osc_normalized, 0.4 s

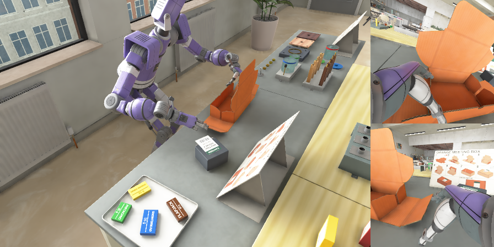R 490 -305 60, 22 56 -80, 98 -11 19, 96, tips 15 -9 124, 24 102 125, 6 102 126, -10 40 66. L 552 128 79, -1 -79 -61, -100 2 0, 96, tips 15 17 120, 23 -96 127, 6 -108 125, -10 -40 66. Base. Camera 969 -1257 925, -39 68 -62, 88 48 -3

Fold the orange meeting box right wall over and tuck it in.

[0.000, 0.000, 0.000, 0.000, 0.000, 0.000, -0.99, 0.000, 0.000, 0.000, 0.000, 0.000, 0.000, 0.000, 0.000, 0.000, 0.000, 0.000, 0.000, 0.000, 0.000, 0.000, 0.000, 0.000, 0.000, -1.00, 0.000, 0.000, 0.000, 0.001, -0.014, -0.002, 0.003, 0.011, 0.002, 0.000, 0.000, 0.000, 0.000, 0.000, 0.000]
